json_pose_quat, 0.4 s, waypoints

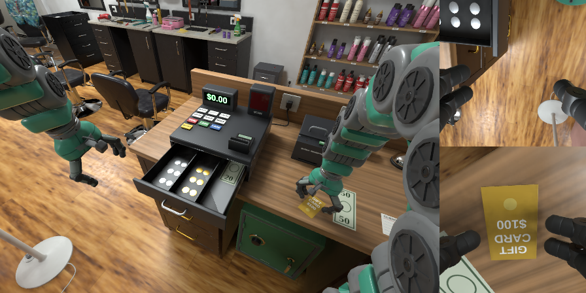R 390 -314 921, 0 1 -100, 78 62 0, 58, tips 0 -38 136, 12 37 137, -12 37 137. L 385 301 1108, 19 -9 -98, -89 41 -21, 79, tips 0 49 146, 12 -48 147, -12 -47 147. Camera 33 0 1498, 74 0 -67, 0 -100 0
{"right": {"position": [0.390, -0.314, 0.921], "rotation": [0.003, -0.436, -0.900, -0.002], "gripper": 0.058, "thumb": [0.000, -0.038, 0.136], "index": [0.012, 0.037, 0.137], "middle": [-0.012, 0.037, 0.137]}, "left": {"position": [0.385, 0.301, 1.108], "rotation": [0.057, -0.537, 0.837, -0.088], "gripper": 0.079, "thumb": [0.000, 0.049, 0.146], "index": [0.012, -0.048, 0.147], "middle": [-0.012, -0.047, 0.147]}}

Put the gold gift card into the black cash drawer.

{"right": {"position": [0.391, -0.314, 0.906], "rotation": [-0.001, -0.437, -0.900, -0.004], "thumb": [0.000, -0.038, 0.137]}, "left": {"position": [0.385, 0.300, 1.108], "rotation": [0.058, -0.537, 0.837, -0.089], "gripper": 0.078, "index": [0.012, -0.047, 0.147]}}
